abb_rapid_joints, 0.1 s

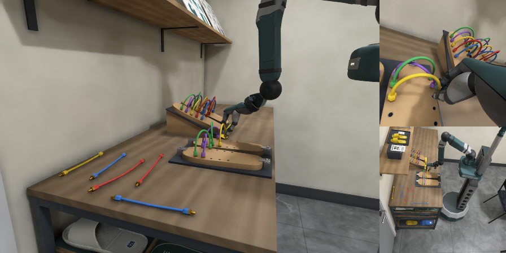R joints 6 62 125 -54 24, 529 -20 63, 23 22 -95, 90 -41 13, 2, tips 16 36 125, 24 53 126, 6 55 126. Torso joints 787. Base. Camera 219 822 307, 48 -84 -25, -87 -50 1
MoveAbsJ [5.8,61.9,124.5,-53.5,23.5], vmax, fine, tool0;
g_MoveTo 2.4;
Set_thumb [15.6,36.3,125.1];
Set_index [24.1,52.8,126.3];
Set_middle [5.6,54.6,126.0];
Set_torso [787.5];
Set_base [0.0,0.0,0.0];

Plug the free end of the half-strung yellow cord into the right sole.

MoveAbsJ [6.0,62.8,123.8,-53.7,23.5], vmax, fine, tool0;
g_MoveTo 0.0;
Set_thumb [15.8,50.6,120.9];
Set_index [22.1,45.3,123.9];
Set_middle [5.5,47.5,122.9];
Set_base [0.1,0.0,0.0];
